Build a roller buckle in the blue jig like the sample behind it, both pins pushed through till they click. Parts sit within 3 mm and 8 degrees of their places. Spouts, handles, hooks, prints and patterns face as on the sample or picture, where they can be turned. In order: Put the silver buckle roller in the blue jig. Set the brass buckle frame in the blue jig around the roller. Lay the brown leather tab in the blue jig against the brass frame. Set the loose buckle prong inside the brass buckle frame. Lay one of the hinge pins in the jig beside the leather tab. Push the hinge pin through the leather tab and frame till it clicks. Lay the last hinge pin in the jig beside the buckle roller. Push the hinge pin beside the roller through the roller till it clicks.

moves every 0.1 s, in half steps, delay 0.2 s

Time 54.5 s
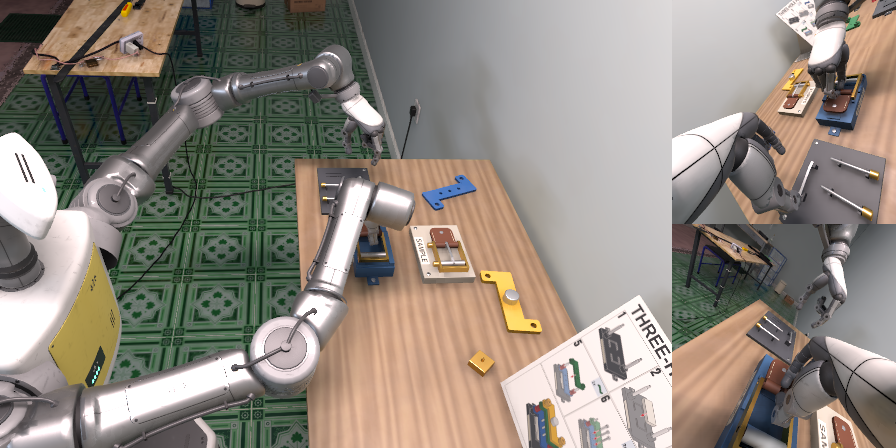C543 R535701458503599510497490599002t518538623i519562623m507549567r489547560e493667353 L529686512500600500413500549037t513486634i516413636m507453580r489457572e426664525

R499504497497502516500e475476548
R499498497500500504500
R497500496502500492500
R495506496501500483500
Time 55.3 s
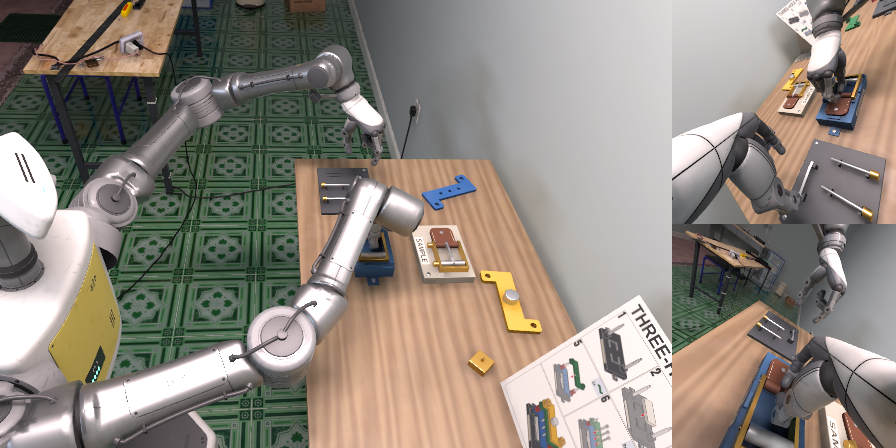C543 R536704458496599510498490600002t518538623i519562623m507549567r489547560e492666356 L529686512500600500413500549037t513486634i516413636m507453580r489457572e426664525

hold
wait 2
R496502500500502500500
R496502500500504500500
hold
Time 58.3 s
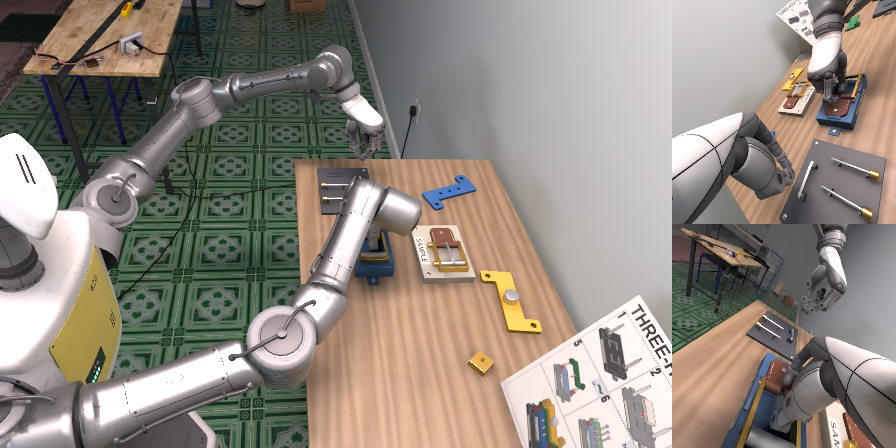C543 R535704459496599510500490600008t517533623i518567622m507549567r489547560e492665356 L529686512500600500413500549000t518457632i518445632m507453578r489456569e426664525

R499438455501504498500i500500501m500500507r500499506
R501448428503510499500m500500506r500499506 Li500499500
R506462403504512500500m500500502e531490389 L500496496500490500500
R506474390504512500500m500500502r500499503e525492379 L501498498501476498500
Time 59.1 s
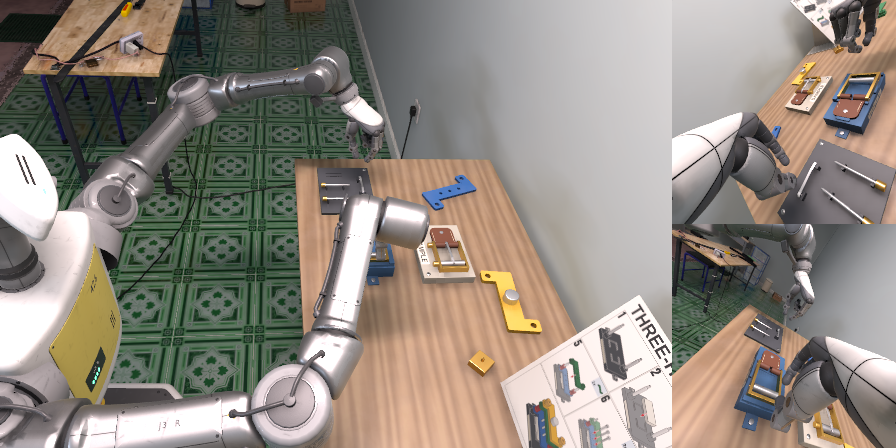C543 R537687436499599513509488599008t517533623i518568624m507547578r489544571e499658324 L530686512500600500407501538005t516465635i517435635m507453580r489456572e423663526

R507482388503512499500e487500398 L503520499502460496500e495500502
R505484392503512499500e483500405 L501538498501484498500
R505486407503510499500e482498422 L498546499500496500500
R504488422502508501500 L497548501
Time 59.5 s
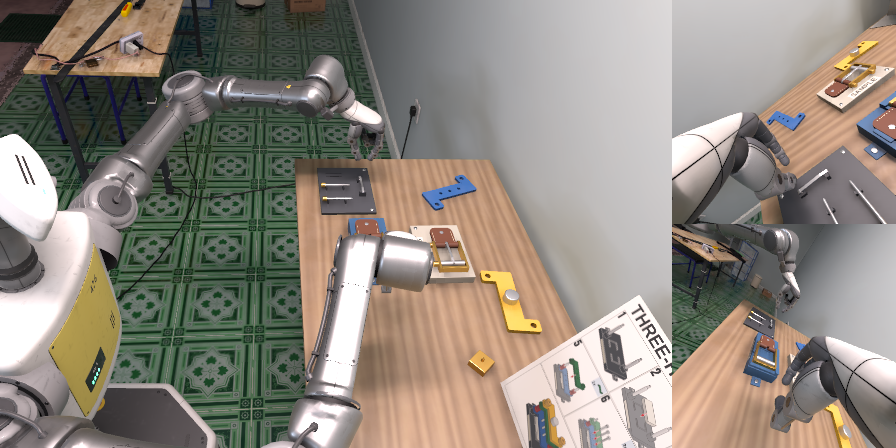C543 R539683409503599515518484597008t517533623i518568624m507547580r489543571e498658300 L532688513503600500400503493005t516465635i517435635m507453580r489456572e420662527

R502490445 L497538501
R500494467500502500500 L498522499
R501498485 L497510496
hold
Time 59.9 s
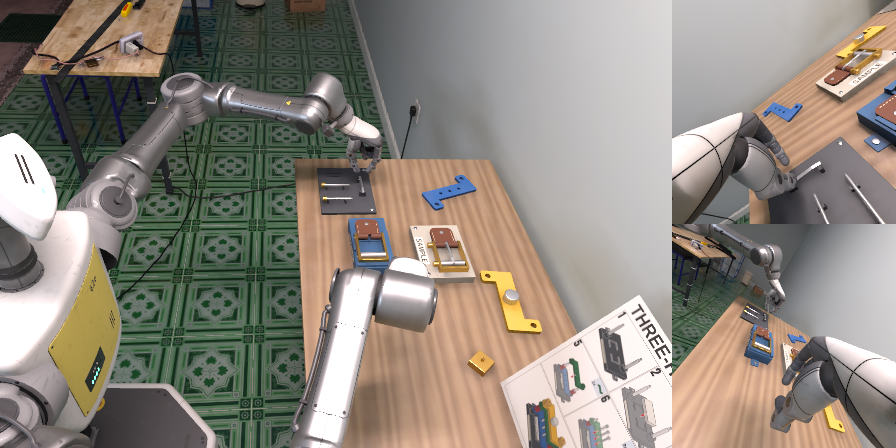C543 R541680393504598517524483596008t517533623i518568624m507547580r489543571e494658285 L532698513503600500400503491005t516465635i517435635m507453580r489456572e419664527

L498496499
R496498498
hold
hold
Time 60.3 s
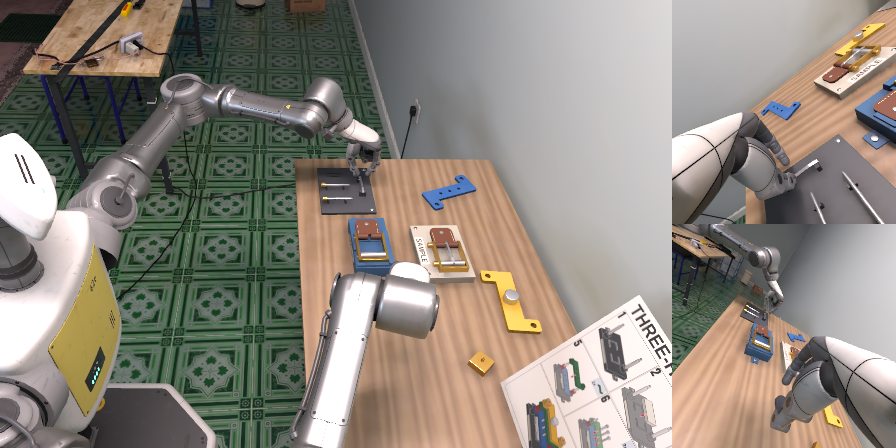C543 R541680391504598517524483595008t517533623i518568624m507547580r489543571e493658283 L532699513503600500400503491005t516465635i517435635m507453580r489456572e418665527

hold
L499506497
L499516497
L498522499
L498522499
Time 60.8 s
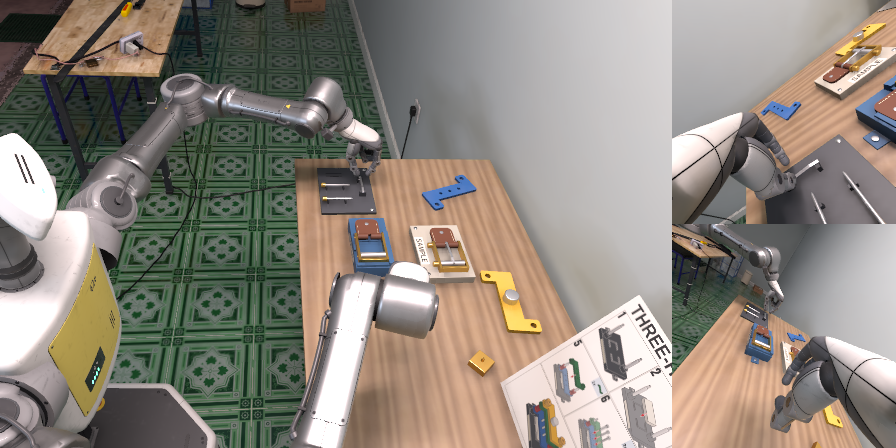C543 R541680391504598517524483595008t517533623i518568624m507547580r489543571e493658283 L532699513503600500400503491005t516465635i517435635m507453580r489456572e418665527

L499520497
L499516497
hold
L496500498
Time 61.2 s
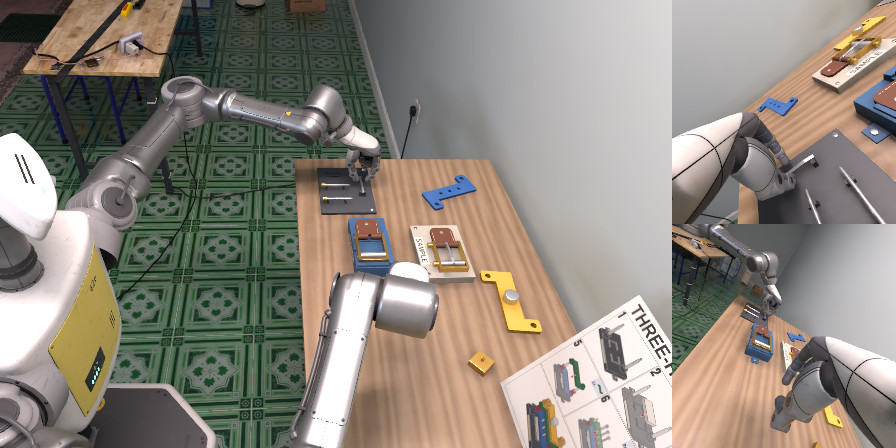C543 R541680391504598517524483595008t517533623i518568624m507547580r489543571e493658283 L532705513503600500400503491005t516465635i517435635m507453580r489456572e418666528

hold
hold
Lt501497500i500501500
Lt501494500i500504500
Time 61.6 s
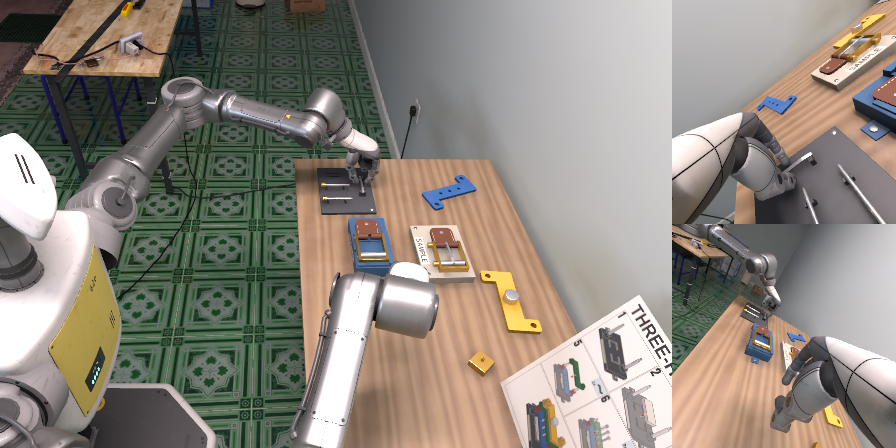C543 R541680391504598517524483595008t517533623i518568624m507547580r489543571e493658283 L532706513503600500400503491005t516465635i517435635m507453580r489456572e418667528

hold
Lt501495500i501504500
Lt501495500i501504500
Lt500497500i500504500
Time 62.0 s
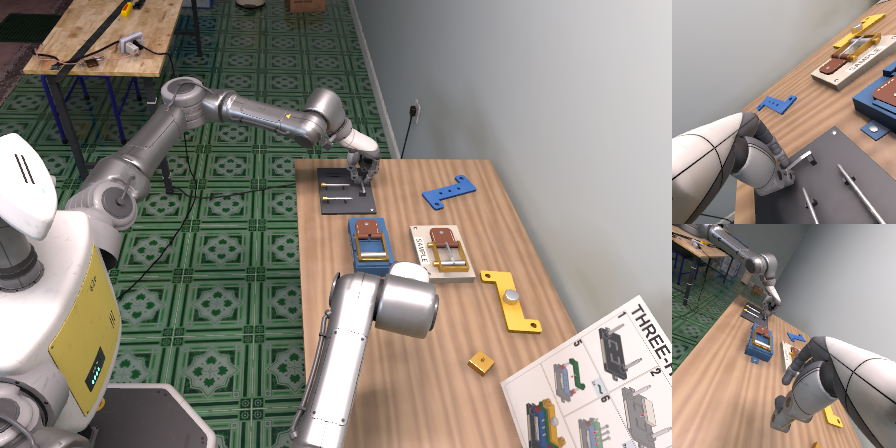C543 R541680391504598517524483595008t517533623i518568624m507547580r489543571e493658283 L532706513503600500400503491000t517460635i517438635m507453580r489456572e418667528

Lt500498499i500501499
Lt500495498i500504498m500500498r500500498
Lm500500496r500500497
Lt501494498i501505499r500500497
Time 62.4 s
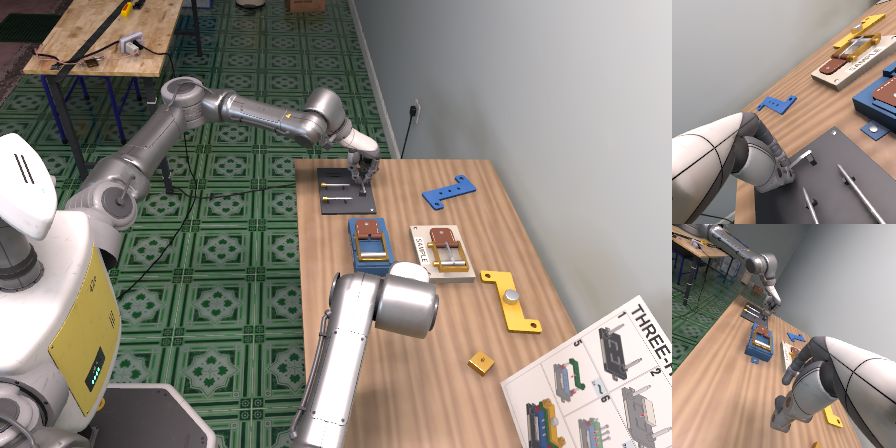C543 R541680391504598517524483595008t517533623i518568624m507547580r489543571e493658283 L532706513503600500400503491000t517459635i517440636m507453580r489456572e418667528

Lm500500497r500500497
Lm500500497r500499497
Lt500495499
L499492497
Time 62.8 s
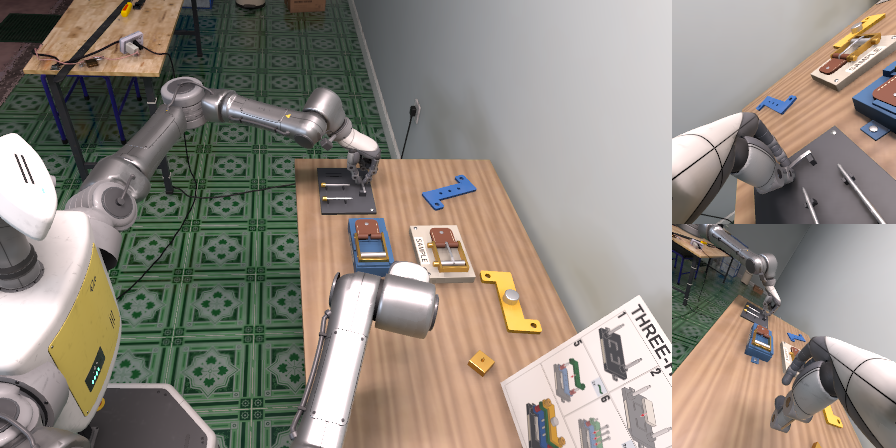C543 R541680391504598517524483595008t517533623i518568624m507547580r489543571e493658283 L532706513503600500400503491000t517458634i518440636m507453576r489456567e418667528

L499486497
L498478499
L498472499
L498470499
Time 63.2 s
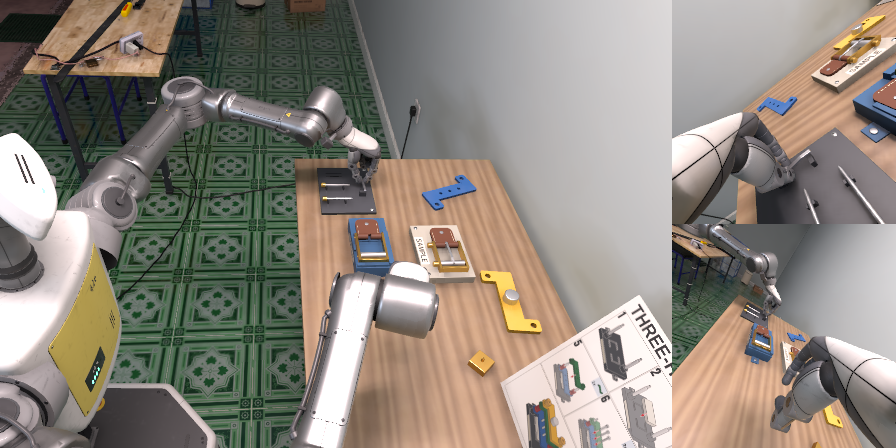C543 R541680391504598517524483595008t517533623i518568624m507547580r489543571e493658283 L532705513503600500400503491000t517458635i518440636m507453574r489455566e418667528

L496472498
L497482496
hold
L498498499
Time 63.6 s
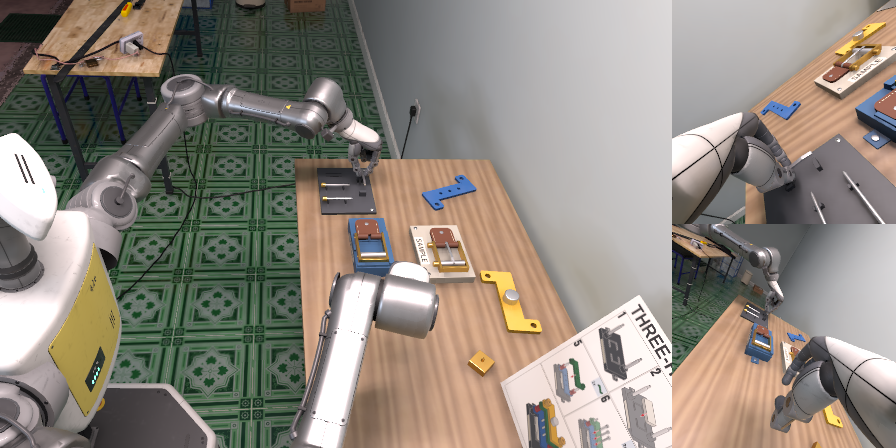C543 R541680391504598517524483595008t517533623i518568624m507547580r489543571e493658283 L532699513503600500400503491000t517458635i518440636m507453574r489455566e418665527

hold
L498496499
L499486497
L499476493
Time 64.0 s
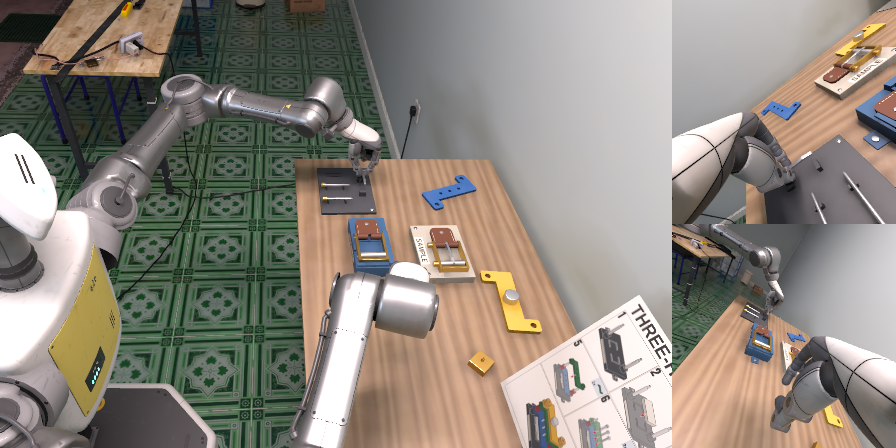C543 R541680391504598517524483595008t517533623i518568624m507547580r489543571e493658283 L532699513503600500400503491000t517458635i518440636m507453574r489455566e419665527

L497462479501500498500
L498456457502500496500
L500468427502500492500
L501486401501500489500
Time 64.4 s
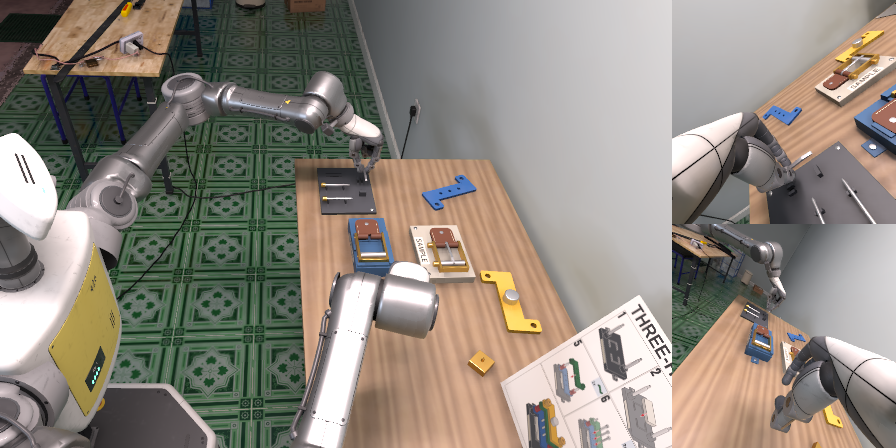C543 R541680391504599517524483595008t517533623i518568624m507547580r489543571e493658283 L532694511504600500401504491000t517458635i518440636m507453574r489455566e419664527

L501496392501500489500
L502498390501500489500
L502498385501500489500
L502498385501500489500
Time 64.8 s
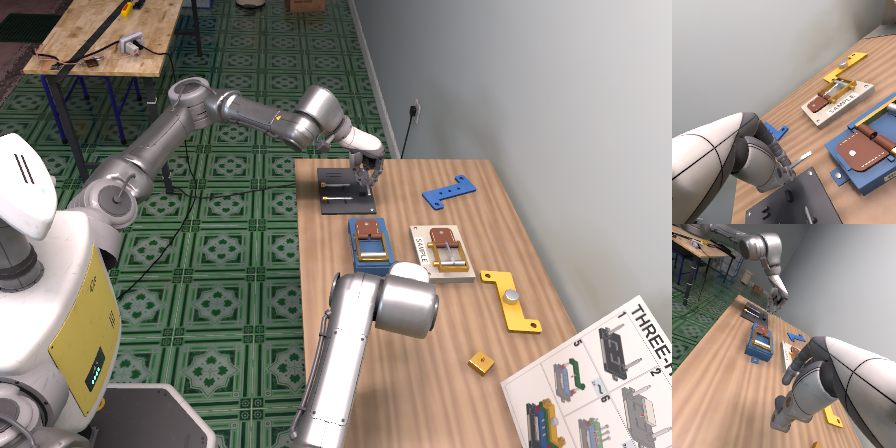C543 R541680391504599517524483595008t517533623i518568624m507547580r489543571e493658283 L533691490511599502401511491000t517458635i518440636m507453574r489455566e423666526

L501498387500500491500e568530475
L500500394502500492500e573528468
L500502407502500492500e564526468
L500508427501500494500e551528471
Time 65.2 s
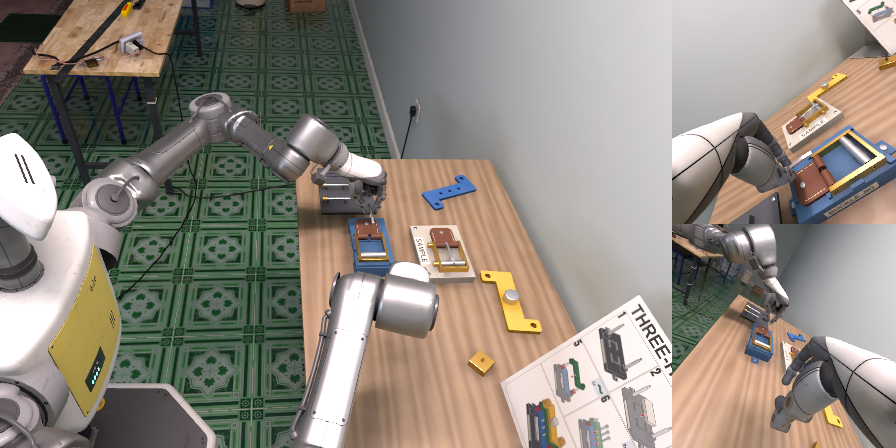C543 R541680391504599517524483595008t517533623i518568624m507547580r489543571e493658284 L534691466519598503402519490000t517458635i518440636m507453574r489455566e436672522

L498514457500500496500e531522482
L498518481
L498514495
hold
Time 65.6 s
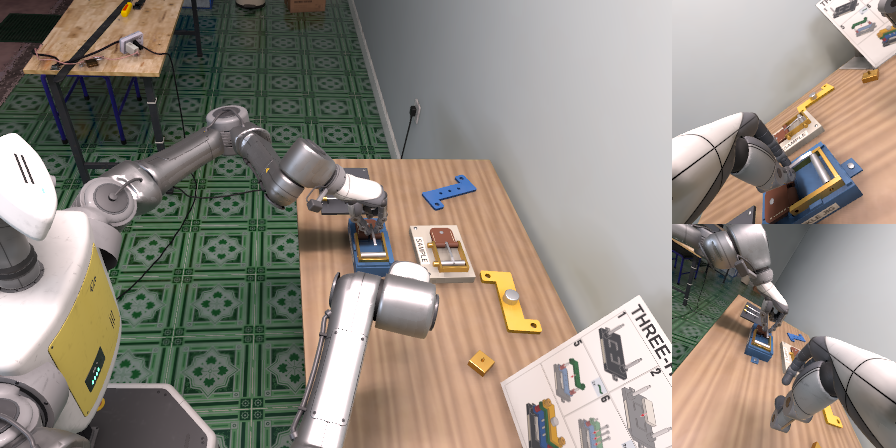C543 R541680391504598517524483595008t517533623i518568624m507547580r489543571e493658284 L534693453523597504403523490000t517458635i518440636m507453574r489455566e446677517

hold
hold
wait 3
L496500498498502499500
L496504500
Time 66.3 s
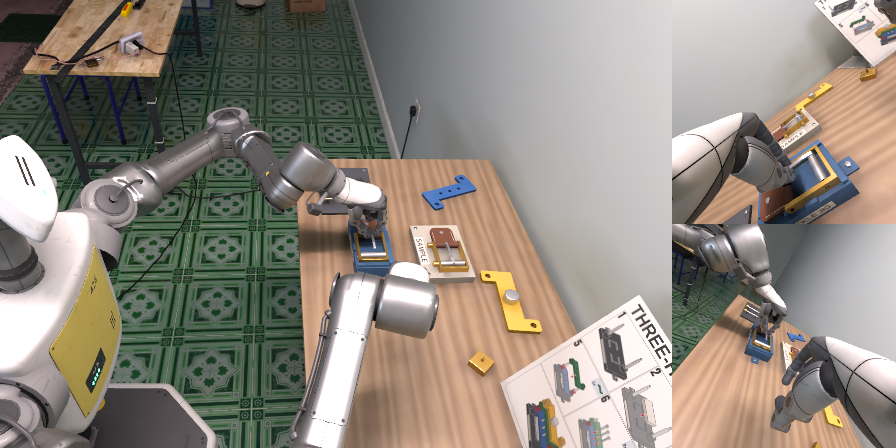C543 R541680391504598517524483595008t517533623i518568624m507547580r489543571e493658284 L534695453523597503403523490000t517458635i518440636m507453574r489455566e446678517

L497506501
L498504499
L499504497
hold
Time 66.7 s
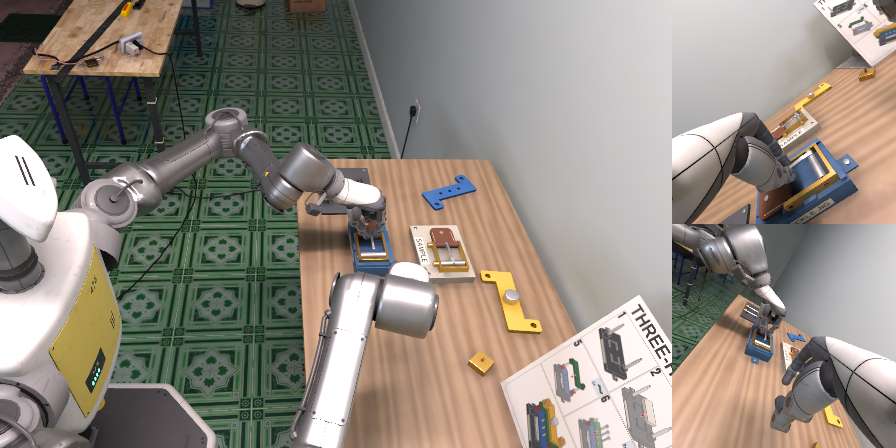C543 R541680391504598517524483595008t517533623i518568624m507547580r489543571e493658284 L534696453523597502403523491000t517458635i518440636m507453574r489455566e445679517

L496500498
L494500499499500502500
L498500499498500513500
L504500500499500521500
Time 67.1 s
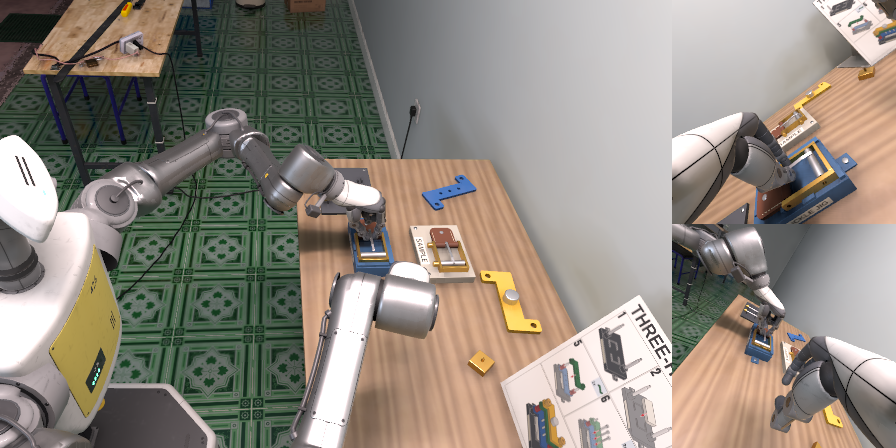C543 R541680391504598517524483595008t517533623i518568624m507547580r489543571e493658284 L534697453523597502403523491000t517458635i518440636m507453574r489455566e445680517

R499498497 L508502497499500521500
L505504498498500519500
L501506498499500511500
L498506499
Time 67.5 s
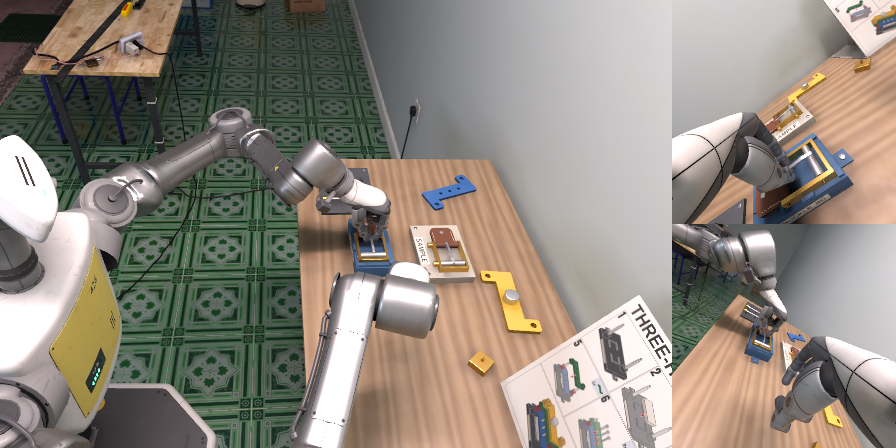C543 R541680391504598517524483595008t517533623i518568624m507547580r489543571e493658284 L535698453509600500401509490000t517458635i518440636m507453574r489455566e448677515

L498508499
L498508499
hold
hold
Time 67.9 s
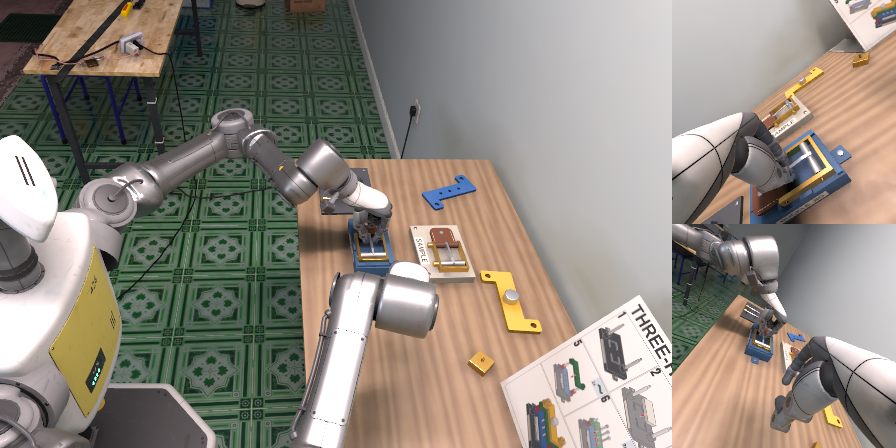C543 R541680391504598517524483595008t517533623i518568624m507547580r489543571e493658284 L535700453506600500401506490000t517458635i518440636m507453574r489455566e449678515

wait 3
Lt500497499i500502499
Lt500499500i500501500
Lt500501500i500499500
Lt500501500
Lt500501500i500499500
Lt500502500i500498500
Lt499505500i499495500
Lt499506500i499495500m500500502r500501503
Lt499504500i499497500m500501504r500501504
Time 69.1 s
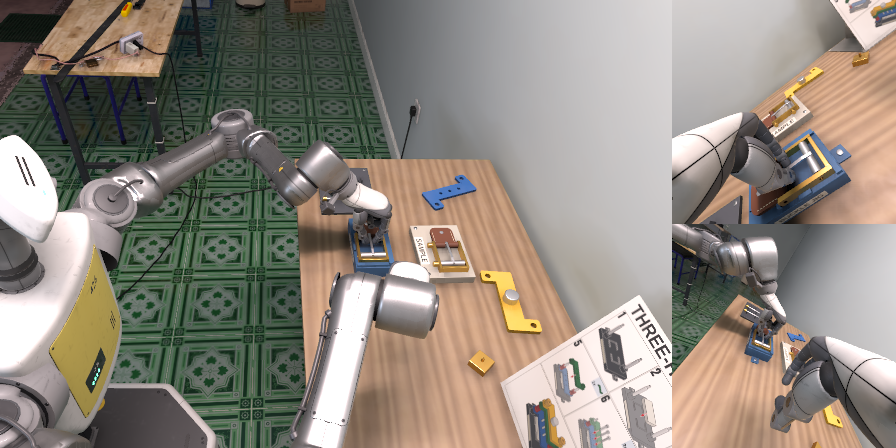C543 R541680391504598517524483595008t517533623i518568624m507547580r489543571e493658284 L535701453506600500401506490000t517460635i518438636m507453574r489455566e449678515

Lt500501499m500501504r500501504
Lm500500502
Lm500500502
L499492497r500500501
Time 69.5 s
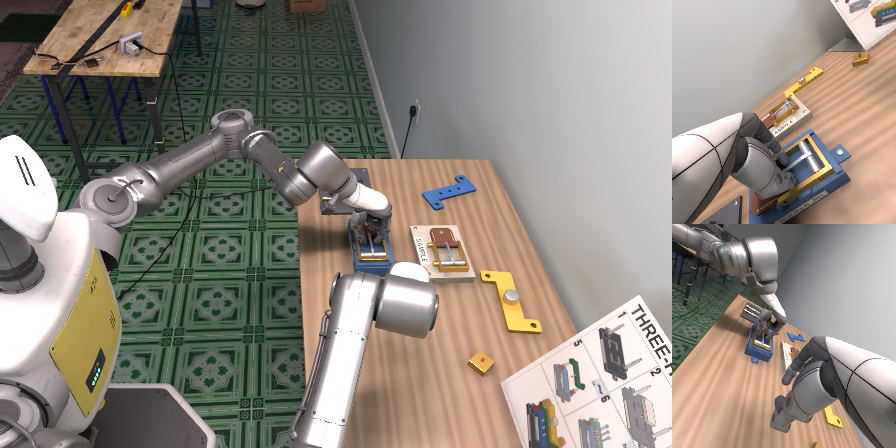C543 R541680391504598517524483595008t517533623i518568624m507547580r489543571e493658284 L535701453506600500401506490005t516465635i517434636m507453577r489456569e449678515

L499482497m500500502
L496468503
L491454509
L486456520500516500500
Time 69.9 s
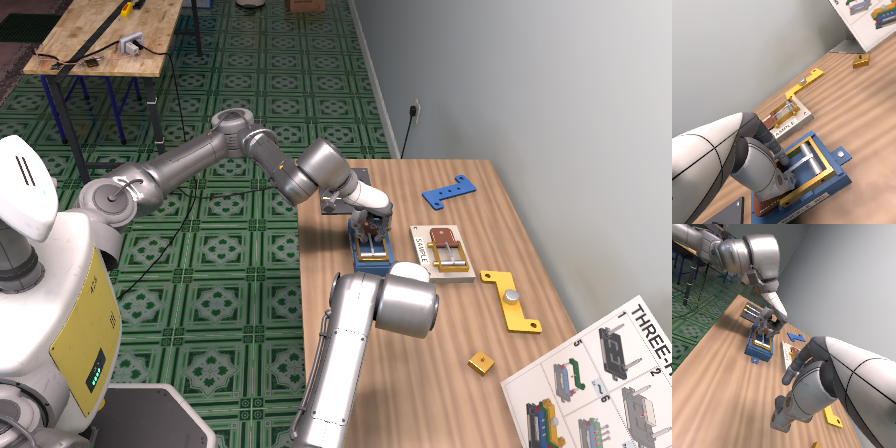C543 R541680391504598517524483595008t517533623i518568624m507547580r489543571e493658284 L535698453506600500401506490005t516465634i517434636m507453580r489457571e450677515

L479472534501542503500
L473488547501560503500
L468494558499568502500
L464496562499570502500
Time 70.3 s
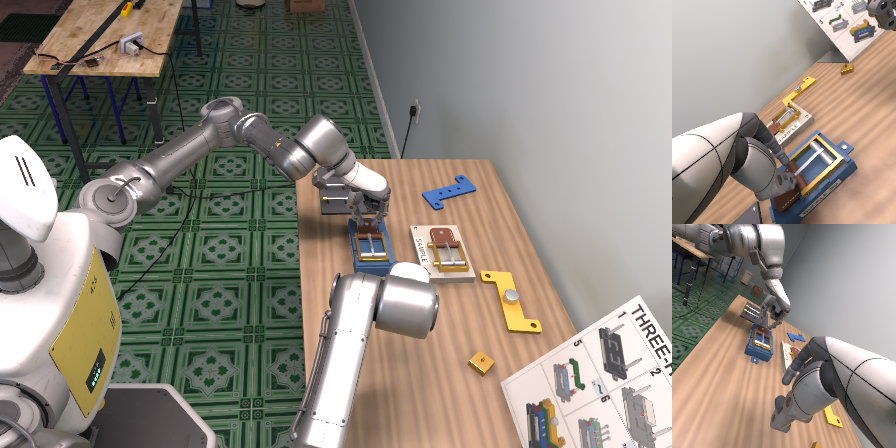C543 R541680391504598517524483595008t517533623i518568624m507547580r489543571e493658284 L531691459505600500401505511005t516465634i517434636m507453580r489457571e444672518

L463498564500570500500
L464498565500568500500
L464498565499568502500
L465498563499570502500
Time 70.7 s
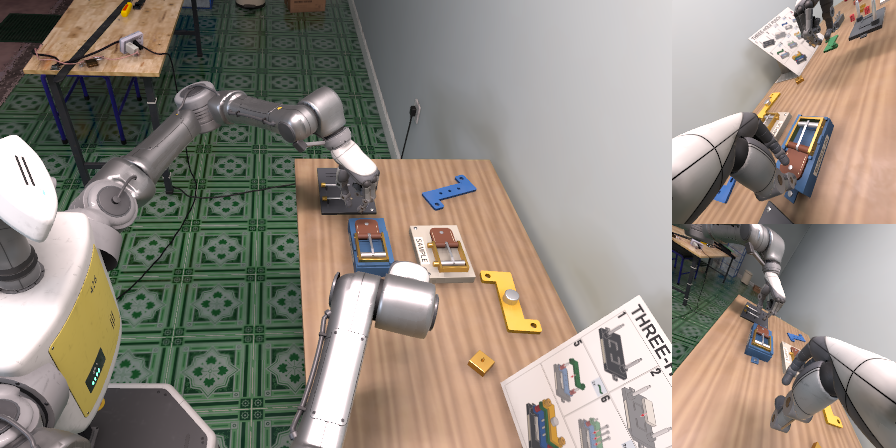C543 R541680391504598517524483595008t517533623i518568624m507547580r489543571e493658284 L524691472504600498419505559005t516465634i517434636m507453580r489457571e428667525

L464498562501570503500
L466500557501570503500
L472504549501568503500
L477516540502554501500
